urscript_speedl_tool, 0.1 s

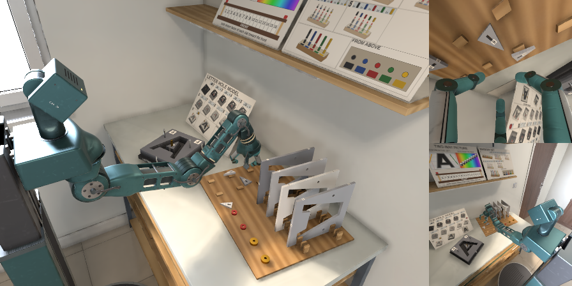R 135 772 1056, -3 87 49, -77 -33 54, 63, tips 0 -41 152, 34 20 152, -34 20 152. Base. Camera 1713, 0 55 83, 100 -1 0

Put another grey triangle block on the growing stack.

speedl(in_tool([-0.121, -0.029, 0.024, -0.16, -0.86, 1.46]), a=5)
rq_move(145)
set_thumb([0.000, 0.000, 0.000])
set_index([0.000, 0.000, 0.000])
set_middle([0.000, 0.000, 0.000])
set_base([0.000, 0.000, 0.00])
